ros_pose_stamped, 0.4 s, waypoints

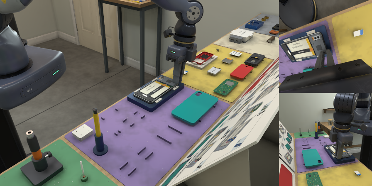R 557 248 37, -4 -13 -99, 32 94 -14, 10. Base. Camera 713 -456 449, -33 77 -55, 92 38 -1
pose: {position: {x: 0.5566, y: 0.2483, z: 0.0366}, orientation: {x: -0.161, y: -0.984, z: 0.070, w: 0.010}}
gripper: {position: 0.0104}
base: {forward: 0.0000, left: 0.0000, turn_left: 0.000}

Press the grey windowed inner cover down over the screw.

pose: {position: {x: 0.5566, y: 0.2482, z: 0.0357}, orientation: {x: -0.161, y: -0.984, z: 0.071, w: 0.011}}
gripper: {position: 0.0074}
base: {forward: -0.0001, left: -0.0002, turn_left: 0.000}
